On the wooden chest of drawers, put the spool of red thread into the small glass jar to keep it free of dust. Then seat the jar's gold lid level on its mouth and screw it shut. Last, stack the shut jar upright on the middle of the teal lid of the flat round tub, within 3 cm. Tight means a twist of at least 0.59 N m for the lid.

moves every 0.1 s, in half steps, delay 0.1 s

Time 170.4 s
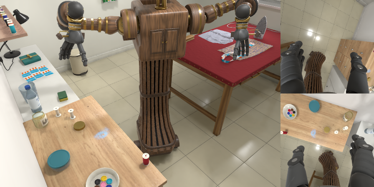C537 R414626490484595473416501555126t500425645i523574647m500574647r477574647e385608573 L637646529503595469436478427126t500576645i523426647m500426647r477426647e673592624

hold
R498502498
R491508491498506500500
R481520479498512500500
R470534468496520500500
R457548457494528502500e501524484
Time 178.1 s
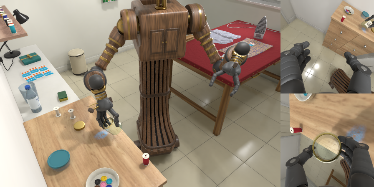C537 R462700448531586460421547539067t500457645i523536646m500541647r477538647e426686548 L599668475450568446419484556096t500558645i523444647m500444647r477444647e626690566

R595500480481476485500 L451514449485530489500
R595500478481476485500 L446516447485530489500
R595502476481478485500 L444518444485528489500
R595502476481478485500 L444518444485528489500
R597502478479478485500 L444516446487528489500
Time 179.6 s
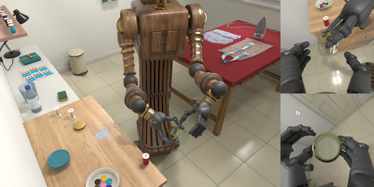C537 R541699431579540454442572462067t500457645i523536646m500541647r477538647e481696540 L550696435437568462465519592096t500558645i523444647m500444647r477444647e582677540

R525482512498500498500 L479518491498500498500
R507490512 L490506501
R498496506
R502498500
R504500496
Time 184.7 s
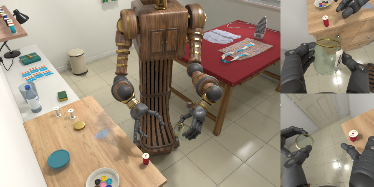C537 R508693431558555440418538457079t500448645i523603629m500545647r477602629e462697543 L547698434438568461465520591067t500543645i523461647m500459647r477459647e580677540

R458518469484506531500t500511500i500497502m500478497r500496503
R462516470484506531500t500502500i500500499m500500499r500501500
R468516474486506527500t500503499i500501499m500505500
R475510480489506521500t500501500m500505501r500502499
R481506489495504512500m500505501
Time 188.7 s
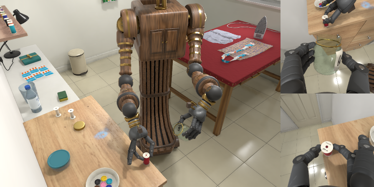C537 R501709407533559426408500460026t500477644i523586642m500520646r477582643e471691533 L547698434438568461465520591067t500543645i523461647m500459647r477459647e580677540

R514432493507502486500
R519434509509502477500
R522442523510504471500
R522452531510504467500
R522460533510504467500
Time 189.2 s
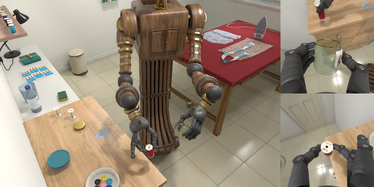C537 R506693409542557429409521463026t500477644i523585642m500520646r477578645e470689531 L547698434438568461465520591067t500543645i523461647m500459647r477459647e580677540

R522466535512504469500
R520468537512502469500
R521470541510502467500
R523470541510504467500 L500496502
R523474539510504469500 L498498500
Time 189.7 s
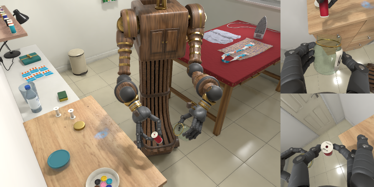C537 R512685418555550433418548469026t500477644i523585642m500520646r477578645e468692534 L548698434438568461465520591067t500543645i523461647m500459647r477459647e580677540

R524476536510504469500
R526482536510502469500
R530488534508502473500
R532504526507502484500
R531516516503500492500
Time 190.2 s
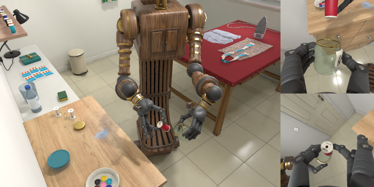C537 R520679429565538435436573478026t500477644i523585642m500520646r477578645e469697542 L547698434438568461465520591067t500543645i523461647m500459647r477459647e580677540

R520510507
R506504502500500498500
L500498500
hold
hold
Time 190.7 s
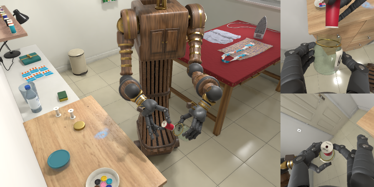C537 R523681430566537435438576479026t500477644i523585642m500520646r477578645e471698544 L547698434438568461465520591067t500543645i523461647m500459647r477459647e580677540

hold
R502498500
R504500500
hold
L498498502
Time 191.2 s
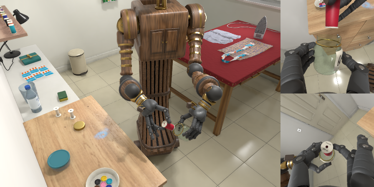C537 R524682429566537435438575479026t500477644i523585642m500520646r477578645e472698544 L548698434438568461465520591067t500543645i523461647m500459647r477459647e580677540

R498496504 L498496504
R500496502
R510504499
R522516501500502500500
R530524504 L502500500
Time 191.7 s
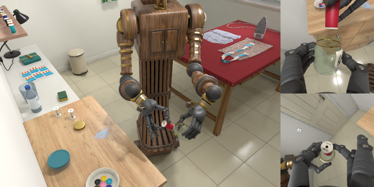C537 R524682430566537435438575479026t500477644i523585642m500520646r477578645e472698544 L547698434438568461465520591067t500543645i523461647m500459647r477459647e580677540

R533528508500502498500
R529524510
R523520509500502498500
R512514505
R504506502500502500500
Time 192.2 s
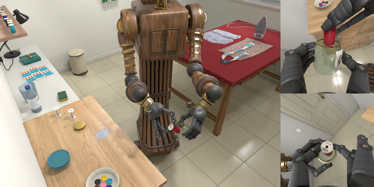C537 R532689431566536434438576480026t500477644i523585642m500520646r477578645e480700548 L547698434438568461465520591067t500543645i523461647m500459647r477459647e580677540

hold
R500498502
hold
Rt500509498m500484496
Rt500498503i500497501m500500502r500499501 L500498500
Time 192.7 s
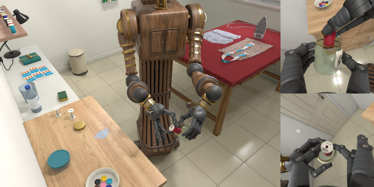C537 R533690431565536433438576481026t500477644i523585642m500520646r477578645e481701549 L547698434438568461465520591067t500543645i523461647m500459647r477459647e580677540

Rt500472506i500493502m500523505r500498501
R500496502t500458503i500491504m500540503r500497502
R498498502t500455499i500493503m500547499 L498498502
R498500500t500466495m500531497r500498501
R498500498t500482495m500519495
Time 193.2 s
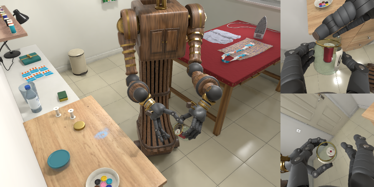C537 R533690432565536433438576481105t500438650i523576646m500561650r477575646e481701549 L547698434438568461465520591067t500543645i523461647m500459647r477459647e580677540

Rt500490496 L500498500
Rt500494497i500499500m500505498
R488490503t500505499i500491500m500493500r500491500
R468474500500498502500t500511500i500488500m500488500r500488500
R444470504501494508500t500511500i500489500m500489500r500489500
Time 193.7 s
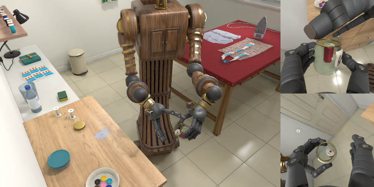C537 R532689431565536433438576481126t500427645i523572647m500572647r477572647e480701549 L547698434438568461465520591067t500543645i523461647m500459647r477459647e580677540

R421478511503488514500t500509499i500490499m500490499r500490499
R405492520507482520500t500507499i500497499m500497499r500497499
R398500531508480526500i500496500m500496500r500496500
R400506533508478528500t500499500
R406512530508478528500t500510502i500491501m500491501r500491501
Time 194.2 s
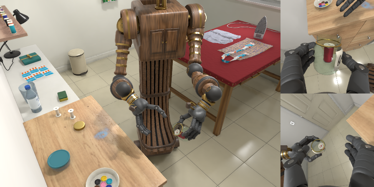C537 R506685437566551444428565475099t500441645i523558647m500557647r477558647e451695544 L547698434438568461465520592067t500543645i523461647m500459647r477459647e580677540

R408512528508478528500t500501500i500499500m500499500r500499500
R406514528508478528500t500513500i500494500m500494500r500494500
R404514530508478528500t500498498i500503499m500503499r500503499
R402512532508478530500t500497499
R402512534508478530500
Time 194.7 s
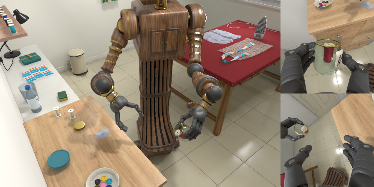C537 R480690445559571463420547463089t500446645i523554647m500553647r477553647e430685543 L548698433438568461465520591067t500543645i523461647m500459647r477459647e580677540

R402512534508478528500r500502500
R402512532510478527500
R402514530510478529500
R402516530508478530500
R402516532508478528500
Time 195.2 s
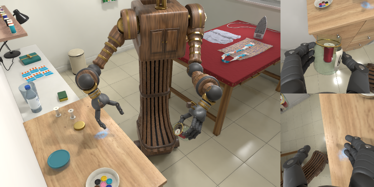C537 R455694454545587479419530450095t500443645i523556646m500555646r477556646e418677545 L547698434438568461465520591067t500543645i523461647m500459647r477459647e580677540

R404514534508478528500
R406512534508478530500
R406514532508480530500
R406516530508478530500
R410518530508478528500
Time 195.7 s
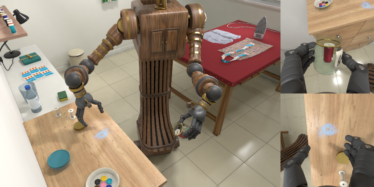C537 R427698463523597493425513435095t500442645i523556646m500555646r477556647e409669549 L547698434438568461465520591067t500543645i523461647m500459647r477459647e580677540

R416520530508480526500
R429524525505484522500
R453532517503490516500
R477526510503494510500
R492512503
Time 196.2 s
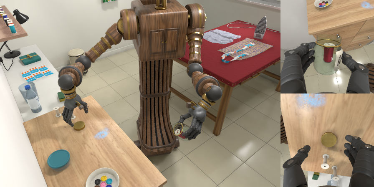C537 R406705471503600501435503424095t500442645i523556646m500555646r477556647e404666554 L547698434438568461465520591067t500543645i523461647m500459647r477459647e580677540

hold
hold
hold
R500516502t500507500i500494500m500494500r500495500
R500536502
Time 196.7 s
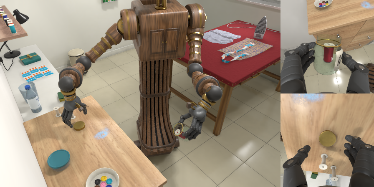C537 R405707471501600502436502423095t500443645i523556646m500555646r477556647e404667554 L547698434438568461465520591067t500543645i523461647m500459647r477459647e580677540

R500546500t500505500i500494500m500494500r500495500
R500548502i500495500m500496500r500495500 L500496502
R500542504r500495500
R502530498498500500500t500501500
R504516498t500503500r500498500 L502500500
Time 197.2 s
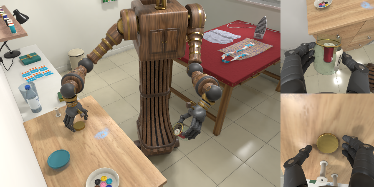C537 R405719471501600502436502423083t500448645i523548646m500548646r477549646e407672555 L547698434438568461465520591067t500543645i523461647m500459647r477459647e580677540

Rt500506500i500496500m500496500r500497500
Rt500513500i500493500m500493500r500493500
Rt500501500i500500501m500500501r500500501
R498502502t500501500i500496500m500496500r500496500
Rt500506500i500489500m500489500r500489500
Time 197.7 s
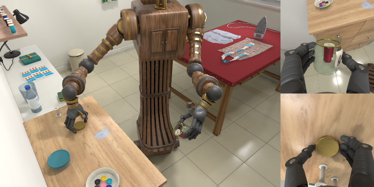C537 R405721471501600501436501423072t500455645i523544647m500544647r477545647e407672555 L547698434438568461465520591067t500543645i523461647m500459647r477459647e580677540

R498502502t500509500i500488500m500488500r500488500
Rt500511500i500488500m500488500r500488500
Rt500499500i500490500m500501500r500488500
Rt500511498i500497499m500493499r500497499
Rt500523495i500493498m500486498r500495499
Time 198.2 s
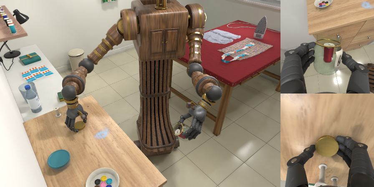C537 R405721471501600501436501423061t500459645i523530647m500537647r477531647e407672555 L547698434438568461465520591067t500543645i523461647m500459647r477459647e580677540

Rt500534490i500489497m500480496r500493498
Rt500531491i500488497m500479496r500491498
Rt500533490i500484496m500474495r500487497 Li500520497m500521496
Rt500532490r500486497
hold
hold
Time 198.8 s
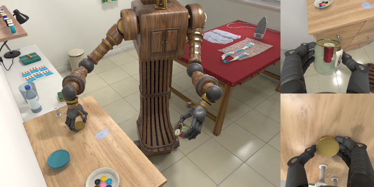C537 R405721471501600501436501423057t500463644i523530646m500538646r477531646e407672555 L547698434438568461465520591067t500543645i523462647m500459647r477459647e580677540

R498480502
R502460498502500498500
R519450483499498490500
R540454469497498482500
R561470458495496478500 L502498502
R575488449494492474500
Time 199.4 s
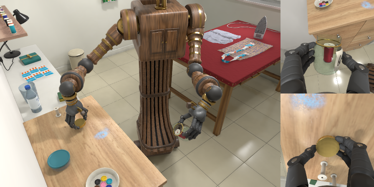C537 R412711466510599500438506422057t500463644i523530646m500538646r477531646e410671548 L548698434438568461464520591067t500543645i523462647m500459647r477459647e580677541

R581498445494490472500
R581502447494490472500
R583500450494490476500
R585494452495488478500
R587488456495488478500
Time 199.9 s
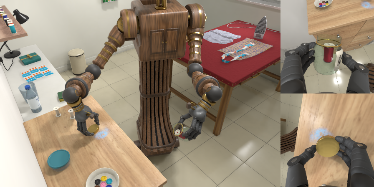C537 R435710451534594497449516416057t500463644i523530646m500538646r477531646e426674534 L547698434438568461465520591067t500543645i523462647m500459647r477459647e580677540

R589484458493488478500
R592482460493486480500
R590478462495486482500
R588474466495486482500
R590472470495486482500
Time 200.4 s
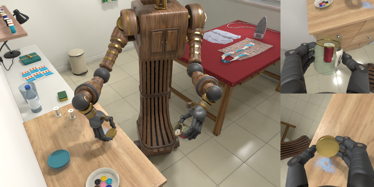C537 R460705439552585499464521409057t500463644i523530646m500538646r477531646e441672522 L547698434438568461465520591067t500543645i523462647m500459647r477459647e580677540

R591470474495486484500
R589466480493486484500
R589462480493486484500 L498496502
R593462480495484484500 L502498500
R595462482495484486500
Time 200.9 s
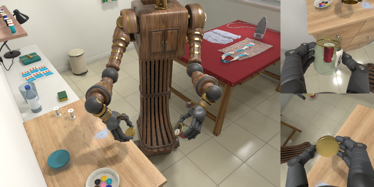C537 R483697433564577502479520404057t500463644i523530646m500538646r477531646e452667516 L547698434438568461465520591067t500543645i523462647m500459647r477459647e580677540

R593460486493484488500
R590456492493484488500
R588456496493484488500
R588462502493484488500
R586470504495486490500
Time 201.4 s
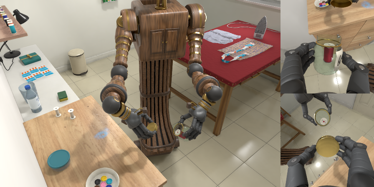C537 R511684429572569510499515401057t500463644i523530646m500538646r477531646e470658508 L547698434438568461465520591067t500543645i523462647m500459647r477459647e580677540

R579488507497490492500
R569504508498494494500 L500498500
R549516509
R529518508
R512512503500500500500
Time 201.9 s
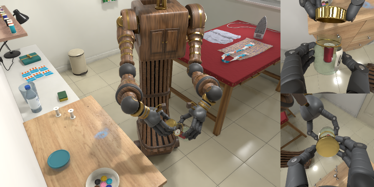C537 R530684431575565513506513401057t500463644i523530646m500538646r477531646e478658508 L547698434438568461465520591067t500543645i523462647m500459647r477459647e580677540

hold
hold
R500498504
R498498502
hold
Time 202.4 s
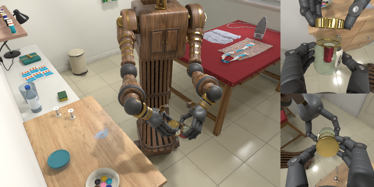C537 R531685431575565513507513401057t500463644i523530646m500538646r477531646e479657508 L548698434438568461465520591067t500543645i523462647m500459647r477459647e580677540

hold
hold
R498498502
R500498502
hold
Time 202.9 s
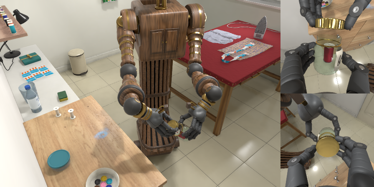C537 R531685431575565513506513401057t500463644i523530646m500538646r477531646e479657508 L547698434438568461465520591067t500543645i523462647m500459647r477459647e580677540

R506502504 L502498502
R510506505498500502500
R512508505
R512508503
R510510503
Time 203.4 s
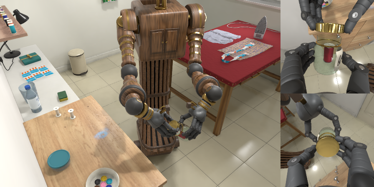C537 R533687431574566513506512401057t500463644i523530646m500538646r477531646e480659509 L548698434438568461465520591067t500543645i523462647m500459647r477459647e580677540

R508508505
R510508505 L498498502
R514510505
R514508503500500500500 L502496500
R510506501i500486497m500473494
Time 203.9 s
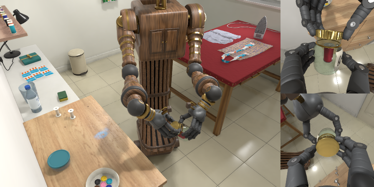C537 R535689432574566512506512401057t500463644i523529645m500538646r477531646e481660510 L547699434438568461464520591067t500543645i523462647m500459647r477459647e580677540

R506504502
L494492500
R502500504
R498496502
R492492501
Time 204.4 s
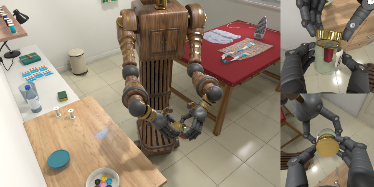C537 R536689432575565512506512401057t500463644i523529645m500538646r477531646e481660509 L548699434438568461464519591067t500543645i523462647m500459647r477459647e580677540

R490490501
R490488501 L498496500500500500500
hold
hold
R500498502 L500498502
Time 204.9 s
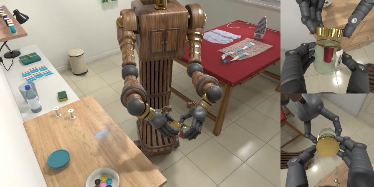C537 R534687432574566513506512401057t500463644i523529646m500538646r477531646e481659509 L548698434438568461464519591067t500543645i523462647m500459647r477459647e580677540

R498498500 L498500500
hold
R498500500
R500500502
R504502504
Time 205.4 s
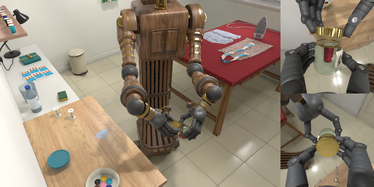C537 R534687432574566513506512401057t500463644i523529646m500538646r477531646e480660509 L547698434438568461465520591067t500543645i523462647m500459647r477459647e580677540

R508504503
R510506501 L502498500
R512506501498500502500
R512506503498500504500
R504504506 L498498504
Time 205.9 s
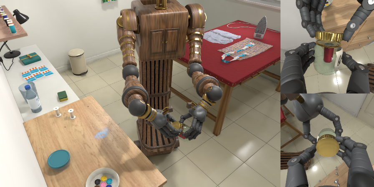C537 R536689432573567512506512401057t500463644i523529646m500538646r477531646e482660510 L548698433438568461465519591067t500543645i523462647m500459647r477459647e580677540

R500498506500500502500
hold
R504498500500500500500
R506502500502502500500
R504502500512508501500
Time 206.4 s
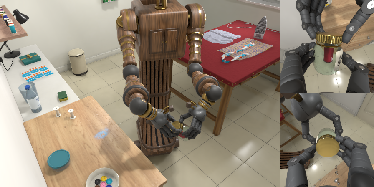C537 R536689432573568511505512401057t500463644i523529646m500538646r477531646e482661510 L547698434438568461464519591067t500544645i523462647m500459647r477459647e580677540

R502502502526518504500
R500500502547540507500
R500500504565558512500
R498502502573566513500
R500502502573568513500
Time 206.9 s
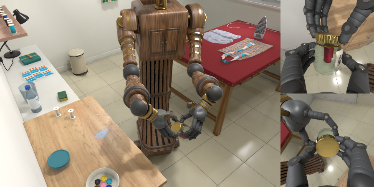C537 R536690432572568513470548418057t500463644i523529646m500538646r477531646e482659509 L548698434438568461464519591067t500544645i523462647m500459647r477459647e580677540

R502500502573568513500
R502500502573566513500 L498496500
R502498504573566513500
R500498506573568513500 L498496502
R500500504573568513500 L496496500
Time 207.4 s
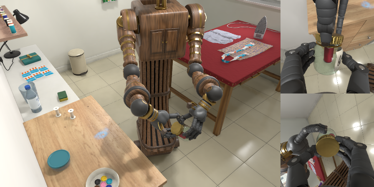C537 R537690432572568513432573498057t500463644i523529646m500538646r477531646e483659509 L548698434438568461465520591067t500544645i523462647m500459647r477459647e580677540

R500502500573568513500
R500500500573568511500
R500500502573568511500 L498498500
R502500504573568513500
R502500504573568513500
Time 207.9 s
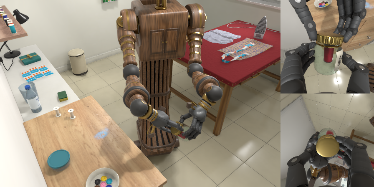C537 R536690432573568513452536580057t500463644i523529646m500538646r477531646e482659509 L547698434438568462465520592067t500544645i523462647m500460647r477459647e580677540

R502500504573568513500
R504500502573566513500 L500498500
R504500502573566511500
R502498502571568513500
R500498502571568513500
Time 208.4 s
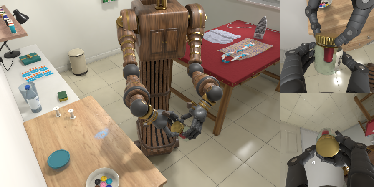C537 R537690432573567514506474596057t500463644i523529646m500538646r477531646e482659509 L548698434437568461465520592067t500544645i523462647m500459647r477459647e580677540

R500498504573568513500 L498498502
R502498504573568513500 L498498502
R506498500573566513500 L502500500
R506500498571564513500
R504500500561556512500
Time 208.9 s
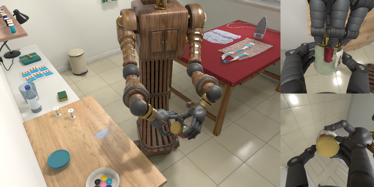C537 R536690432573567513563427527057t500463644i523529646m500538646r477531646e482659509 L547698434437568461464519591067t500544645i523462647m500459647r477459647e580677540

R500498502547546509500 L498498502
R500496502534532506500
R500498502524522504500
R500500500514514503500t500532491i500488498
R498500500
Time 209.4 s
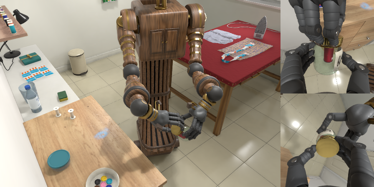C537 R537690432573567513568430481057t500463644i523528646m500537646r477532646e482659509 L547698434437568463465518592067t500543644i523461647m500459647r477459647e581676539

hold
hold
R500498500506508502500
R498498498510512503500
R498500498510510503500
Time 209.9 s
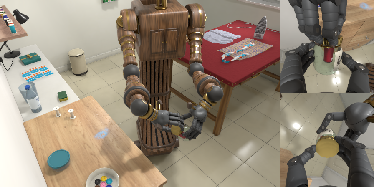C537 R537690433573567513568430478057t500463645i523527646m500537646r477532646e483660509 L548698434437568463465517592067t500543644i523461647m500458647r477459647e581676539

Rt500533490i500491498
R500500498
hold
R500498500504506502500
R500500500512512503500
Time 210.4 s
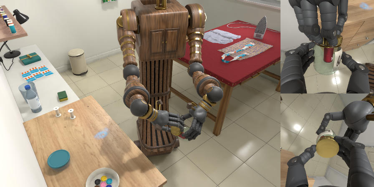C537 R537690432573567513568431474057t500463645i523526646m500537646r477532646e482660509 L547698434437568464466517592067t500542644i523461647m500458647r477458647e581676539

R502500498520518505500 L502498502t500469494i500522496r500521496
R502500498516516503500
Ri500493498r500483496
Ri500496499m500475493r500482496
hold
